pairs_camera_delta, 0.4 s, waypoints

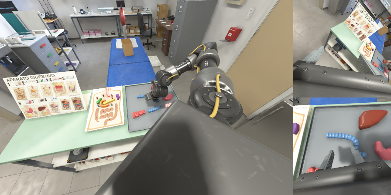R 22 -4 763, -27 16 95, 88 -35 31, 53. L -527 332 72, -36 -10 93, 71 -67 20, 110. Base. Head -50 49. Camera 1488, 0 -66 -75

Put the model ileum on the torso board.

R: position x=+73 y=+9 z=-13 rotation rx=+6.9 ry=-23.2 rz=-16.6 | L: position x=+0 y=+1 z=+0 | base forward=+0 left=+0 turn_left=+0.0
